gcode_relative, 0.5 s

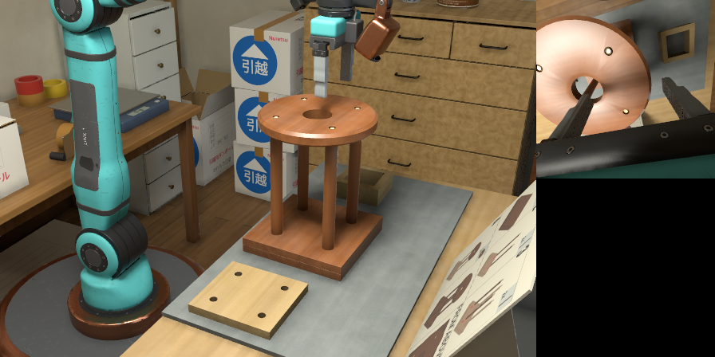R 609 132 310, 0 0 -100, -15 99 0, 97. Camera 1195 -793 659, -56 70 -45, 78 62 -1

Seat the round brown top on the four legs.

G91 G1 X-0.3 Y0.5 Z25.5
